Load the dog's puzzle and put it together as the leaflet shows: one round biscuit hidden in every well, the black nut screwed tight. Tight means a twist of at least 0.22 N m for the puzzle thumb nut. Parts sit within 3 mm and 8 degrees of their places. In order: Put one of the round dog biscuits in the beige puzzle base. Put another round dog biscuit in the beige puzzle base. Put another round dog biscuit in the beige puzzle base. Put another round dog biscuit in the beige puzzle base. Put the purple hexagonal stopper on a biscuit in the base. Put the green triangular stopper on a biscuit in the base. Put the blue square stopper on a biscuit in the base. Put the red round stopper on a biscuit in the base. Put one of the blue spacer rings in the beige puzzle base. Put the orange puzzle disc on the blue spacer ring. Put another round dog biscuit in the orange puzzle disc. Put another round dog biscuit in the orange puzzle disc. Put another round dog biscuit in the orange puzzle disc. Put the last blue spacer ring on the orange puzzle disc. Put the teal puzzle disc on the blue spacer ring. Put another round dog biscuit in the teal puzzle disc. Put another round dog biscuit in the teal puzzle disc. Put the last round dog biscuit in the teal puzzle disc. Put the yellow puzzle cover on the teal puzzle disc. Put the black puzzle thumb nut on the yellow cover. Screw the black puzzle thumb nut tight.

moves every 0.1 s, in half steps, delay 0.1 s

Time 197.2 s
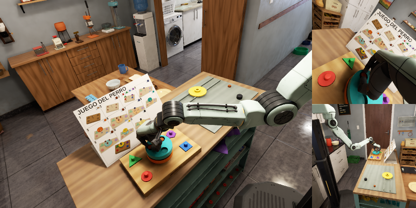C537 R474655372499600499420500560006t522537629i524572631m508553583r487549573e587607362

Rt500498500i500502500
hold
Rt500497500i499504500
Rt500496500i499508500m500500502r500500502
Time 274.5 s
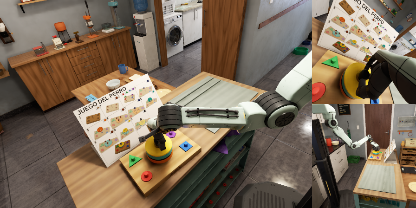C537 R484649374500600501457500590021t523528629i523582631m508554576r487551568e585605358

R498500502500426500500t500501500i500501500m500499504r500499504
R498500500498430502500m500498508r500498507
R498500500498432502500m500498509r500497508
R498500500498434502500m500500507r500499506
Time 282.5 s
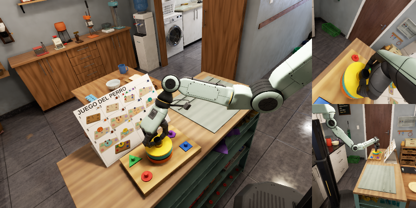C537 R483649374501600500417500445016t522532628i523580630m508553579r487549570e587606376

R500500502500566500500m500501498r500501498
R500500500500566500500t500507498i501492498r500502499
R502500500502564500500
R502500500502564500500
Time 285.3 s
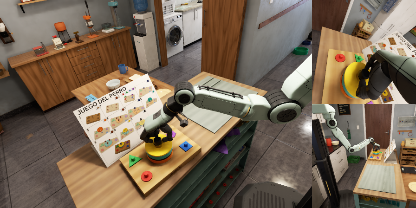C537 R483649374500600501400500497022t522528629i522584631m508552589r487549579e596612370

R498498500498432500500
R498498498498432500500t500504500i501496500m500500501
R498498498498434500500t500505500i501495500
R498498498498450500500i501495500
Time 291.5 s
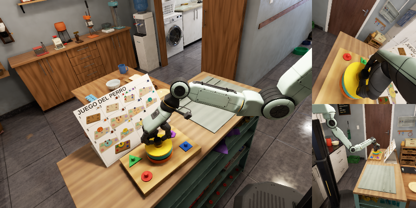C537 R483649374499600500404500473017t523530629i523580631m508552589r487548580e594610373

R502498500500528500500t500506498i501493498m500500496r500500496
R502498500500552500500t500508498i501492498m500500496r500500497
R502498500500564500500m500500496r500500497
R502500498500566500500t502508498m500500496r500501497
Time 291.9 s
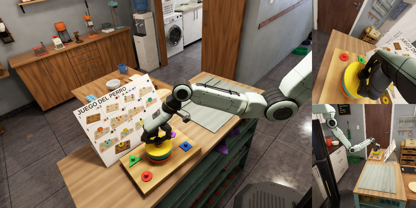C537 R483649374500600500401500487015t521532628i523579630m508552584r487548574e596611370

R502500498500566500500t504507498m500500496r500501497
R499500496502566500500
R499500496502568500500m500501497r500501497
R499500494502570500500
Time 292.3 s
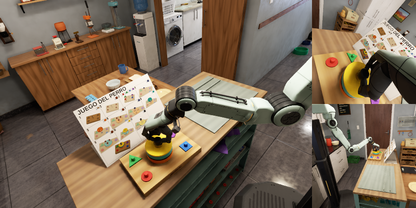C537 R484649375500600499409500541013t519533628i523578630m508552578r487549570e597612365

R499500496502570498500
R500500498502570498500t505507497m500501499r500502499
R498498496502550500500
R493498495502522500500
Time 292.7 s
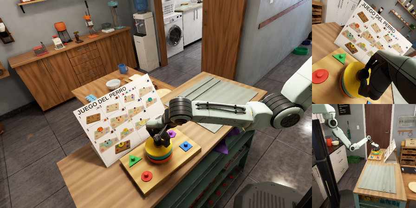C537 R484649374500600499436500577014t519533629i523578630m508553576r487550568e590608360

Rt507507497
R492498497
hold
hold
R498502498500500500500
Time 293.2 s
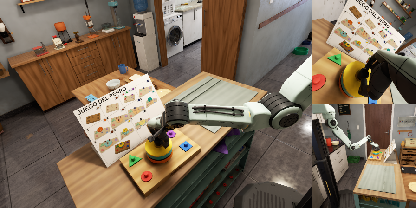C537 R485649374500600500449500586013t518534629i523578630m508554576r487552567e588607359

Rt508507497
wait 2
Rt505505498i500496498
Rt501502499i500498499
Rt500499500i500501500
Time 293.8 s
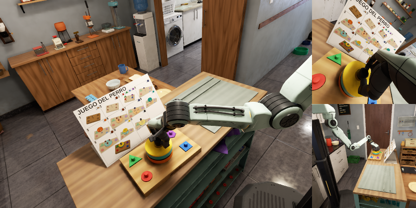C537 R485650375500600500448500586013t520534629i523578630m508554576r487552567e589608359

hold
Rt501498500
Ri500501500
Rt501496501i500503500
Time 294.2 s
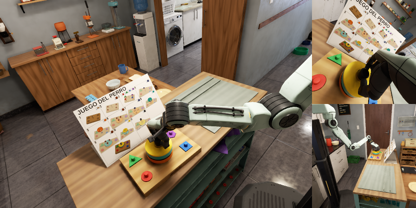C537 R485650374500600500449500586016t519532629i523579630m508554576r487552567e589607359

Rt502493500i499507500m500499504r500498503
Rt503492500i499507500m500498508r500497507
Rt502497499i499504500m500498509r500497508
Rt501500500m500500507r500499507
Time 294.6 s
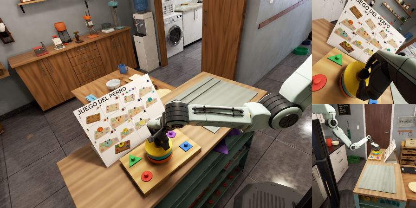C537 R485650374500600500449500586026t521524629i522587630m508552582r487549573e588607359

Rm500500505r500500505
Rm500500504r500500503
hold
Rr500500501
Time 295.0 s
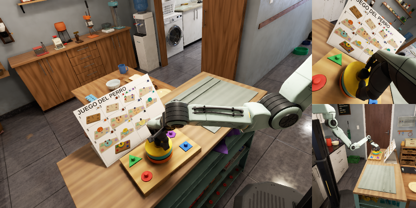C537 R485650374500600500449500586025t522525629i522587630m508552588r487549579e588607359

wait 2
R498486500
R496468499
R500450498
R506436499
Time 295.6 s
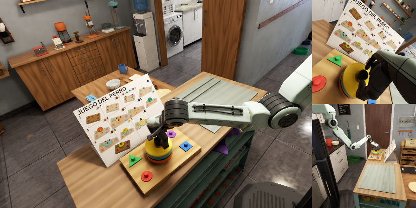C537 R484646374500600500449500586025t522525629i522587630m508552589r487549580e587607359

R516420500
R524410499
R538412497
R550422496
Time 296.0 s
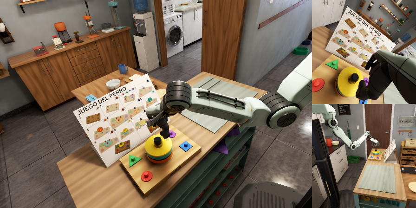C537 R487630374499600500449499586025t522525629i522587630m508552589r487549580e586606358

R554448497
R550472498
R538488497
R524496499
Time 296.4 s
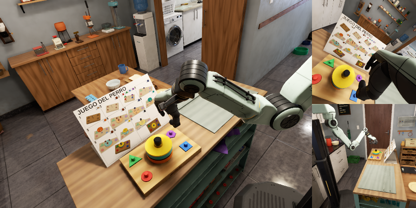C537 R498617373499600500449499586025t522525629i522587630m508552589r487549580e589608358

hold
R502500500
hold
hold
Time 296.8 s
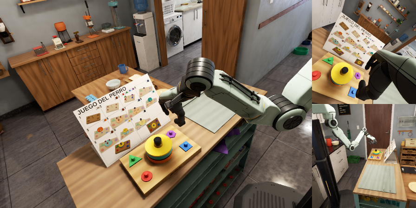C537 R501617373500600500449500586025t522525629i522587630m508552589r487549580e591609358

hold
hold
hold
hold
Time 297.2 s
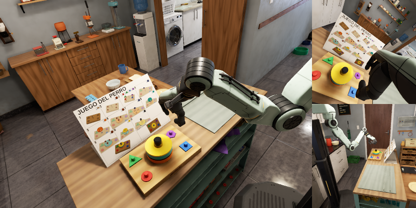C537 R501617373500600500449500586025t522525629i522587630m508552589r487549580e591609358

hold
hold
hold
hold
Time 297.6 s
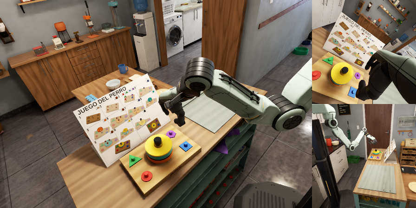C537 R501617373500600500449500586025t522525629i522587630m508552589r487549580e591609358

done
